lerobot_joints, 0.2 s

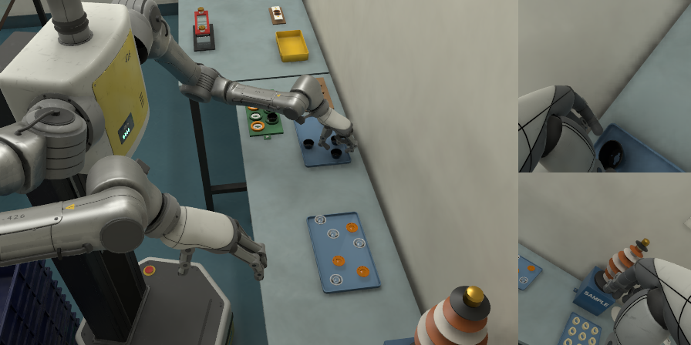R joints 78 123 -72 131 -82 47 -159, 419 -377 1241, 5 1 -100, 98 18 5, 104, tips 9 -10 133, 25 112 135, 7 113 135, -11 113 131. L joints 7 32 -14 101 25 -59 13, 601 368 829, 4 0 -100, -99 14 -4, 29, tips 15 -19 122, 16 -82 124, 7 -47 80, -11 -43 71. Torso joints 834. Base. Camera 577 -823 1920, -14 69 -71, 99 16 -3
{"right_j1.pos": 77.7, "right_j2.pos": 122.8, "right_j3.pos": -72.2, "right_j4.pos": 131.2, "right_j5.pos": -82.0, "right_j6.pos": 46.5, "right_j7.pos": -158.7, "right_grip.pos": 100, "right_thumb_x.pos": 8.8, "right_thumb_y.pos": -10.0, "right_thumb_z.pos": 133.1, "right_index_x.pos": 24.9, "right_index_y.pos": 112.3, "right_index_z.pos": 134.9, "right_middle_x.pos": 6.5, "right_middle_y.pos": 112.7, "right_middle_z.pos": 135.3, "right_ring_x.pos": -11.4, "right_ring_y.pos": 113.1, "right_ring_z.pos": 131.3, "left_j1.pos": 7.1, "left_j2.pos": 32.4, "left_j3.pos": -14.2, "left_j4.pos": 100.6, "left_j5.pos": 24.9, "left_j6.pos": -59.4, "left_j7.pos": 13.5, "left_grip.pos": 28, "left_thumb_x.pos": 14.5, "left_thumb_y.pos": -19.2, "left_thumb_z.pos": 122.4, "left_index_x.pos": 16.3, "left_index_y.pos": -82.3, "left_index_z.pos": 123.7, "left_middle_x.pos": 7.0, "left_middle_y.pos": -46.8, "left_middle_z.pos": 79.9, "left_ring_x.pos": -11.1, "left_ring_y.pos": -43.4, "left_ring_z.pos": 71.0, "t1.pos": 834.5, "forward.pos": 0.0, "left.pos": 0.0, "turn_left.pos": 0.0}

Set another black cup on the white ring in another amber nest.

{"right_j1.pos": 77.7, "right_j2.pos": 122.8, "right_j3.pos": -72.2, "right_j4.pos": 131.2, "right_j5.pos": -82.0, "right_j6.pos": 46.5, "right_j7.pos": -158.7, "right_grip.pos": 100, "right_thumb_x.pos": 8.8, "right_thumb_y.pos": -9.9, "right_thumb_z.pos": 133.1, "right_index_x.pos": 24.9, "right_index_y.pos": 112.2, "right_index_z.pos": 134.9, "right_middle_x.pos": 6.5, "right_middle_y.pos": 112.7, "right_middle_z.pos": 135.4, "right_ring_x.pos": -11.4, "right_ring_y.pos": 113.1, "right_ring_z.pos": 131.4, "left_j1.pos": 6.8, "left_j2.pos": 31.8, "left_j3.pos": -14.6, "left_j4.pos": 99.0, "left_j5.pos": 24.3, "left_j6.pos": -57.8, "left_j7.pos": 13.0, "left_grip.pos": 28, "left_thumb_x.pos": 14.5, "left_thumb_y.pos": -18.5, "left_thumb_z.pos": 122.4, "left_index_x.pos": 16.4, "left_index_y.pos": -83.1, "left_index_z.pos": 122.8, "left_middle_x.pos": 7.1, "left_middle_y.pos": -46.8, "left_middle_z.pos": 80.0, "left_ring_x.pos": -11.1, "left_ring_y.pos": -43.6, "left_ring_z.pos": 70.3, "t1.pos": 834.5, "forward.pos": 0.0, "left.pos": 0.0, "turn_left.pos": 0.0}
